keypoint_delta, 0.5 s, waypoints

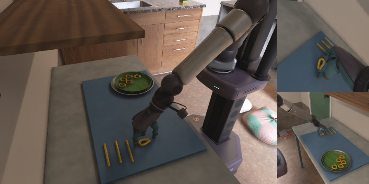R 22 557 453, 2 100 0, -89 1 -46, 42, tips 15 7 124, 15 86 126, 7 43 74, -10 40 66, -22 40 59. Base. Camera 586, 0 59 81, 100 1 0

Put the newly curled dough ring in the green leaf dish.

R502501498494502491496500508t500500500i500500500m500500500r500500500l500500500 B500500500
